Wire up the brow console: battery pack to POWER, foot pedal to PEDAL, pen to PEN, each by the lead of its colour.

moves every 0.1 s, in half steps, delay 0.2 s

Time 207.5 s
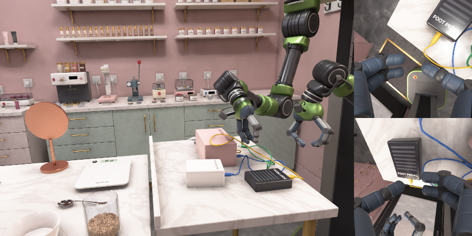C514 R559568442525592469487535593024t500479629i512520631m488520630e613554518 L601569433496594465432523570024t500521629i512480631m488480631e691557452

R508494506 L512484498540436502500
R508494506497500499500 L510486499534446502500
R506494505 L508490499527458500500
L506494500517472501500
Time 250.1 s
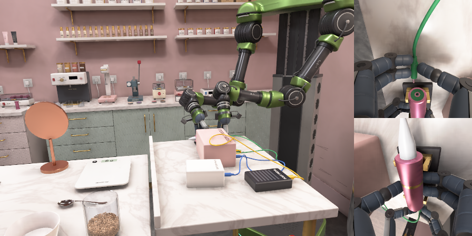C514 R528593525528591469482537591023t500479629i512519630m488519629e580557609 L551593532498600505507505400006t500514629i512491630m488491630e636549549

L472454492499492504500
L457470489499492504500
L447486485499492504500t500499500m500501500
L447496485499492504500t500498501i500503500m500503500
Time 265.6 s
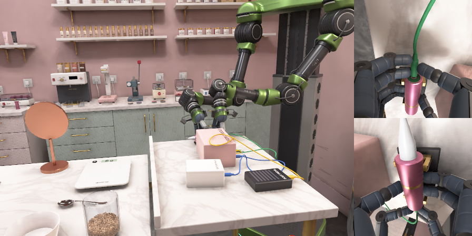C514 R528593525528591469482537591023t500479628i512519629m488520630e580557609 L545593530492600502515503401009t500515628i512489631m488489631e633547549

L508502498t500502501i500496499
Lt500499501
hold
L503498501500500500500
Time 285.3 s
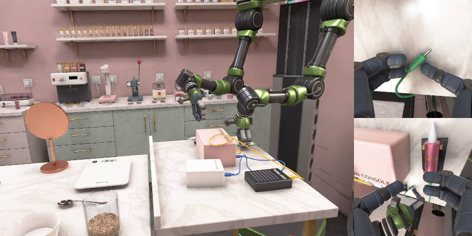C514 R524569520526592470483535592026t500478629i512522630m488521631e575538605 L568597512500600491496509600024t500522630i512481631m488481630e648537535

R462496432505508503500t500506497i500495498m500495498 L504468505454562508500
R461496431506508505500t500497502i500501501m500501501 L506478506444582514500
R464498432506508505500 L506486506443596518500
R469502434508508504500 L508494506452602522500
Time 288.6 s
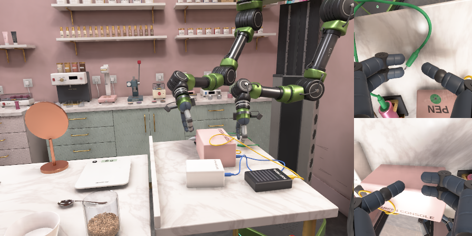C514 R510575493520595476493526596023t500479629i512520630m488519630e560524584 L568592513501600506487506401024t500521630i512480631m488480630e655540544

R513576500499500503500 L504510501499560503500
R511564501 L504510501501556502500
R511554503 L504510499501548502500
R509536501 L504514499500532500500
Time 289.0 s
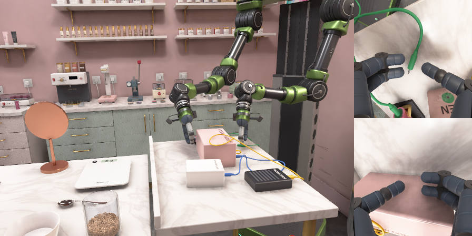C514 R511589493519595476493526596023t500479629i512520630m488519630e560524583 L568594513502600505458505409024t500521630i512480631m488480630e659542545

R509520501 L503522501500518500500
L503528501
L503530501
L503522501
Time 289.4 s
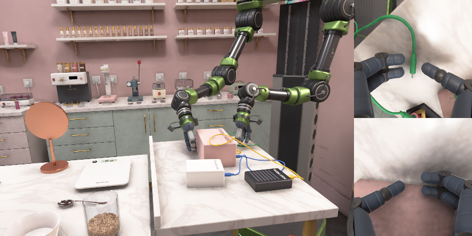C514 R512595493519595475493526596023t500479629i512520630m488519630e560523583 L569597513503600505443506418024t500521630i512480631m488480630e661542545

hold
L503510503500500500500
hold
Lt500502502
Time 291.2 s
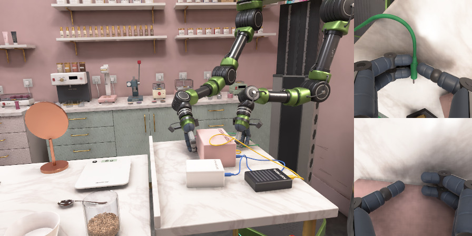C514 R513595493519595475493526596023t500479629i512520630m488519630e560523583 L568599512503600504442505419006t500514628i512491631m488491630e661542545

hold
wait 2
L505502503
L505498503
L503492501500498500500
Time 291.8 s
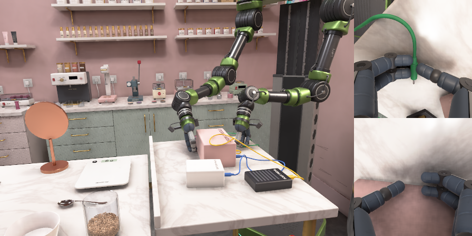C514 R513595493519595475493526596023t500479629i512520630m488519630e560523583 L568599512503600504442505419005t500513627i512491630m488491630e661542545

L499488498500494500500
L497482497500492500500
L494478495500488500500
L491480490500478500500
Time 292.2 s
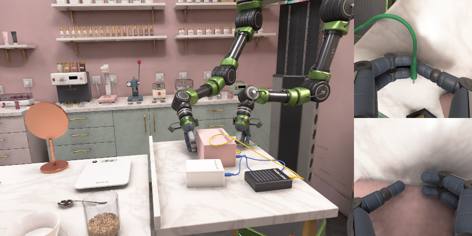C514 R513595493519595475493526596023t500479629i512520630m488519630e560523583 L568597512503600504445505417005t500513628i512491630m488491630e661542545

L486482483500466500500
L484486476498452501500
L481488468498444501500
L481490466498438501500
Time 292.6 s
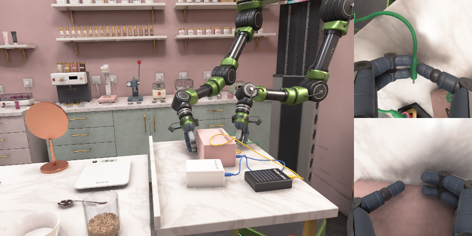C514 R513595493519595475493526596023t500479629i512520630m488519630e560523583 L566595510502600505458505410005t500513628i512491630m488491630e657541544

L478490465498440501500
L478492471498448501500
L478494478498458501500
L476496485
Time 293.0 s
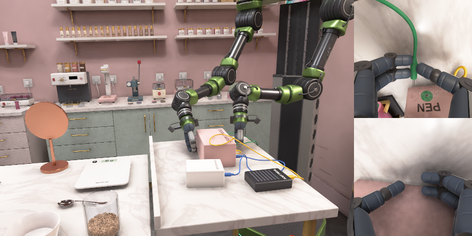C514 R512595493519595475493526596023t500479629i512520630m488519630e560523583 L562594505500600504489504401005t500513628i512491630m488491630e648538541

L474498490500486500500
L479500494
hold
hold
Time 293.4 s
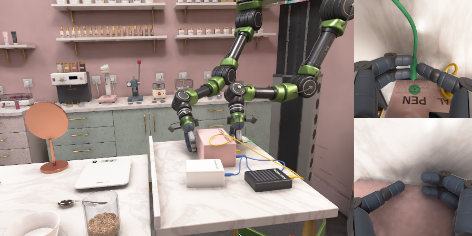C514 R512595493519595475493526596023t500479629i512520630m488519630e560523583 L558594502500600504500504400005t500513628i512491630m488491630e642535540

hold
hold
L498498501
L493496498
L489496499
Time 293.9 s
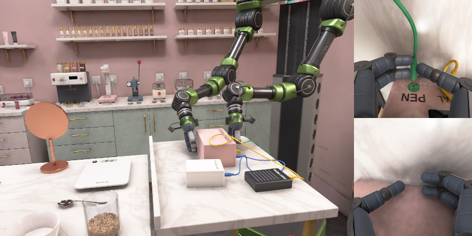C514 R513595493519595475493526596023t500479629i512520630m488519630e560523583 L557594502500600504500504400005t500513628i512491630m488491630e641535539

L489498499
L492498501
L494498500
hold
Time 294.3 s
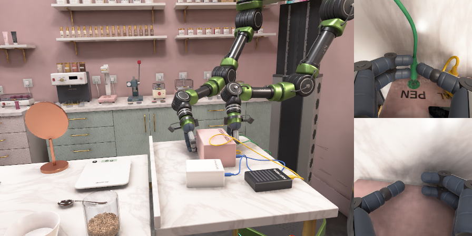C514 R512595493519595475493526596023t500479629i512520630m488519630e560523583 L555594502500600504500504400005t500513628i512491630m488491630e640533539

hold
L500498500
hold
hold
hold
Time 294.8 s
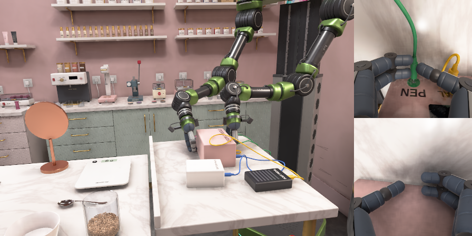C514 R513595493519595475493526596023t500479629i512520630m488519630e560523583 L555594502500600504500504400005t500513628i512491630m488491630e639533539

hold
L500496500
L498496501
hold
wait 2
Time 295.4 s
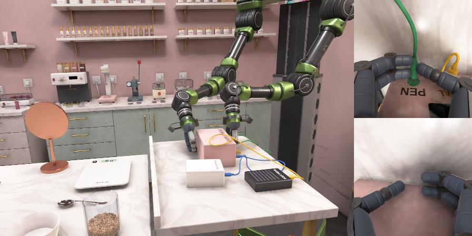C514 R513595493519595475493526596023t500479629i512520630m488519630e560523583 L555593502500600504500504400005t500513628i512491630m488491630e639533539

R504498501 L500502500500500506500t500494498i500505498m500505498
L498502501499500511500t500494497
R507498502 L496502501499500511500i500506498
L492500501t500494497i500506497m500506497
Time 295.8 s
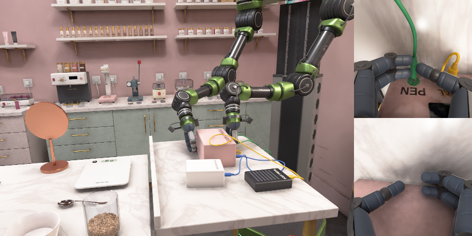C514 R513595493519595475493526596023t500479629i512520630m488519630e560523583 L554594502498600504500504400004t500512628i512492630m488491630e640534539

R507498502 L487498500t500496498i500505498m500504498
L485498500t500498500i500503499m500502500
R507500502 L485498500
L485496500
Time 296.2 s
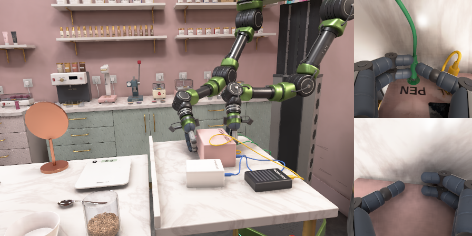C514 R513595493518595475493526596023t500479629i512520630m488519630e561524583 L553594502495600504500504400004t500512628i512492631m488491630e640534539

Rm500501500
R507500502
Rm500502501
hold
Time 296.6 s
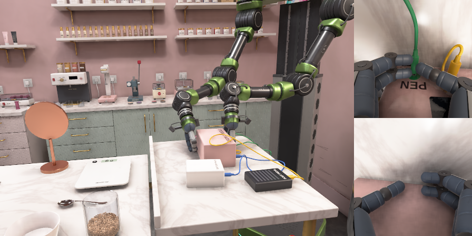C514 R513595493519595475492526596023t500479629i512520630m488519630e561524583 L551593502495600504500504400004t500512628i512491631m488492631e638533539

hold
Lt500499499i500502499m500501499
Lt500501500i500501500m500501500
Lt500502500i500498500m500498500
Lt500503500i500497500m500497500
Lt500504500i500495500m500495500
Rm500503501 Lt500505501i500492500m500492501
L503500501t500503501i500494500m500491501
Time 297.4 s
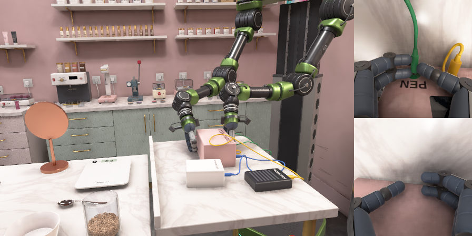C514 R513595493519595475492526596023t500479629i512520630m488519630e561524583 L551594502495600504500504400010t500516628i512488631m488490630e638533539

Lt500501501m500492501
L504500501499500503500i500499499m500494500
L511502501498498507500m500496500
Rm500502501 L516506499497498511500
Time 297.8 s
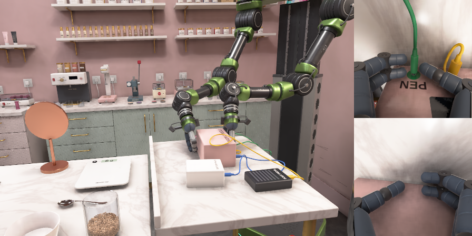C514 R513595493519595475492526596024t500479629i512520630m488520630e561524583 L551594502494600504500504400018t500518629i512483631m488482631e638533539

Rm500503501 L521508500498496513500m500501500
Rm500503502 L518506498498498513500m500503500
hold
L508500499m500502500
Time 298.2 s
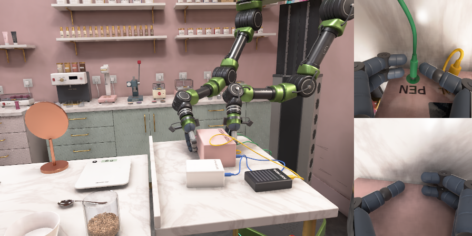C514 R513595493519595475492526596024t500479629i512520630m488520630e561524583 L553595501488599502501503400019t500518629i512483630m488481631e643536540

hold
L503498501500500500500
hold
hold
L504498499501502497500t500495500i500505500m500505500
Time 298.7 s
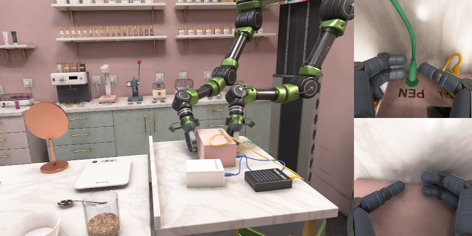C514 R513595493519595475492526596024t500479629i512520630m488520631e561524583 L554595501487599502501502400018t500518629i512483630m488483630e645536540

L504496499501504497500
L504496499501504497500t500495500m500505500
Lt500495500i500505500m500505500
Lt500499500i500505500m500501500
Rm500502501 Lt500501500i500502500
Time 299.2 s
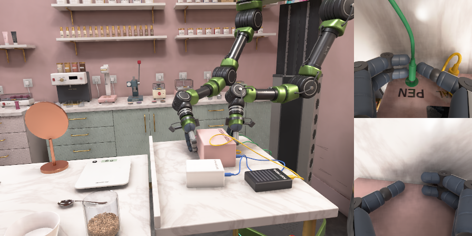C514 R513595493519595475492526596024t500479629i512520630m488520631e561524583 L554595501488599503500503400008t500513630i512488630m488487631e644536540

Lt500493496i500504498m500506497
Lt500487492i500508495m500510495
Lt500483488i500511493m500513493
hold
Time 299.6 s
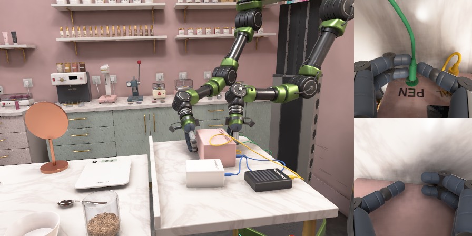C514 R513595493519595475492526596024t500479629i512520630m488520631e561524583 L554595501488599503500503400006t500512629i512490631m488489631e644536540

hold
hold
Lt500486491
hold
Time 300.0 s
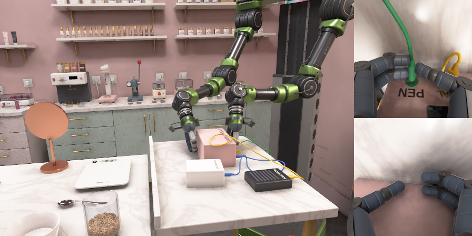C514 R513595493519595475492526596024t500479629i512520630m488520631e561524583 L554595501488599503500503400004t500510628i512490630m488489631e644536540

hold
R509500501 L500496500
L494496500
R511500503m500503500 L489494499
L485494500
R513502502 L483494499
L481492500
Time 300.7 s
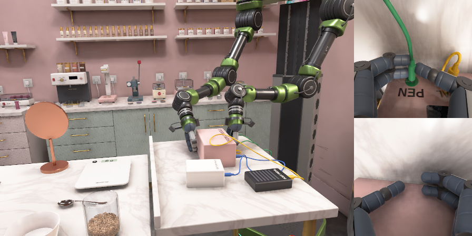C514 R513595493518595475492526596024t500479629i512520630m488520631e561524583 L553595501489599503500503400004t500510628i512490630m488489631e643535539

R516502503 L481492500
R514502504501500497500m500502501
Rm500501501
hold
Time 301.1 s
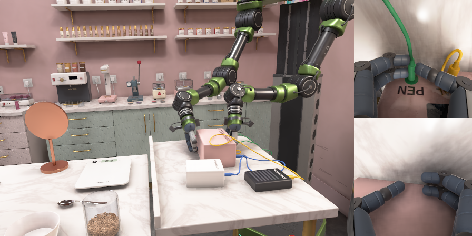C514 R513595493518595475492527596024t500479629i512520630m488521630e561524583 L552595501489599503500503400003t500510628i512490630m488489631e642535539

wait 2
R511500501m500500501 L494494500
R507500502 L496494499
R504498501 L500496500
R503498501 L503496501
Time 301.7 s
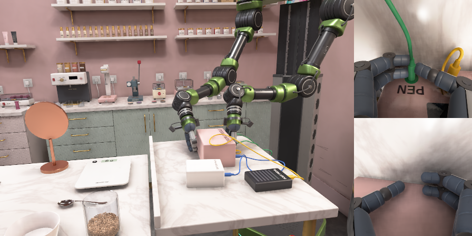C514 R513595493519595476492526596024t500479629i512520630m488521631e561524583 L552595501488599503499503400003t500510628i512490630m488489631e642535539

L506496500
L506496500
R503498501 L506496500
Rm500499500
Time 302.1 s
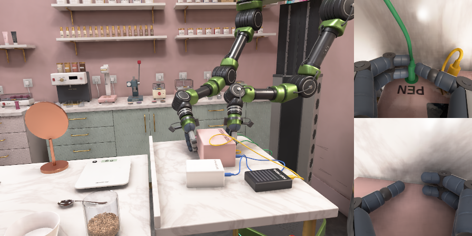C514 R513595493519595476492526596024t500479629i512520630m488521631e560524583 L552595501488599503499503400003t500510628i512490630m488489631e643535539

hold
hold
hold
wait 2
R500498500 Lt500488492i500510494m500511493
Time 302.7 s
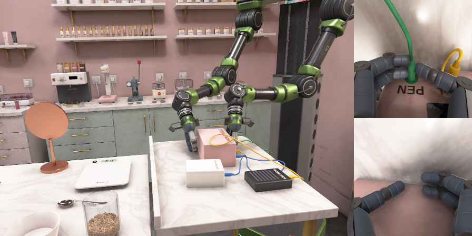C514 R513595493519595476492526596024t500479629i512520630m488520631e561524583 L553595501488599503499503400004t500510628i512490630m488489631e643535539

R498496501 Lt500497497i500502498m500504497
R496482501 Lt500508501i500494500m500495499
R496468501 L503494501t500511502i500491501m500492500
R496456501 L506482500t500512502i500491501m500492500
R496456501 L513470500t500506501
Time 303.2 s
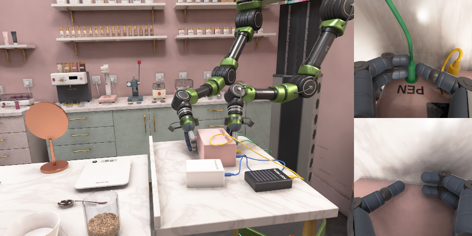C514 R513593493519595476492526596024t500479629i512520630m488520631e560524583 L553594501488599503499503400014t500516628i512485630m488485630e643535539

R498466501 L515460500i500498500m500498500
L515458500
L511468501
hold
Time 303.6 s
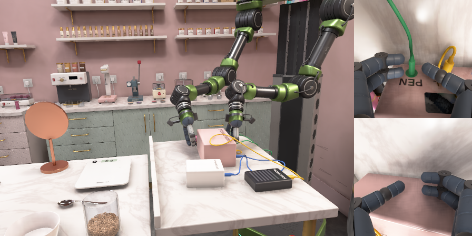C514 R512587493519595476492526596024t500479629i512520630m488520631e561524584 L554589501488599503499503400025t500522630i512480631m488480631e645536540

hold
hold
hold
R497478511t500491500i500509500m500508499 L510478499t500508500i500492500m500492500
R492456521t500487502i500513502m500513501 L520456498t500512501i500487501m500487501
